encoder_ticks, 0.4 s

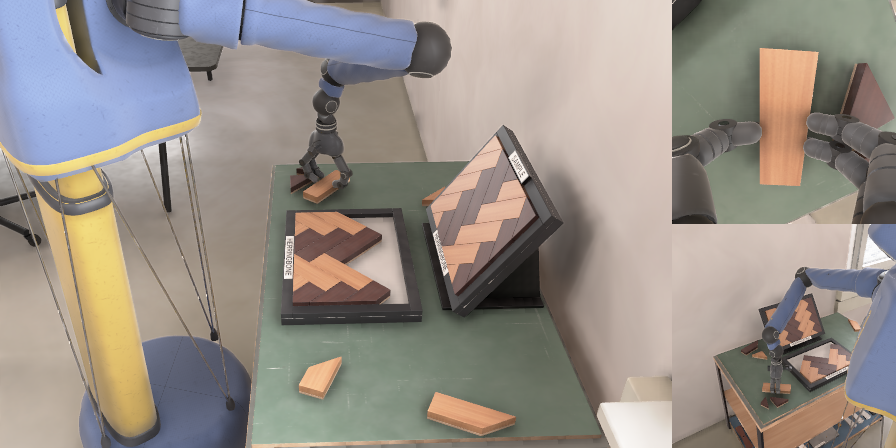R joints 77 31 -113 112 -65 -21 62, 573 -99 45, 0 1 -100, -29 96 1, 45, tips 0 -35 159, 15 33 160, -15 33 160. Torso joints 846. Base. Camera -470 -1571 1094, 49 67 -55, 81 -59 0
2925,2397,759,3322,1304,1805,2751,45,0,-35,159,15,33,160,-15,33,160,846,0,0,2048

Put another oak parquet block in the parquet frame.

2978,2434,762,3395,1272,1829,2731,30,0,-24,154,15,24,156,-15,24,156,846,0,0,2048
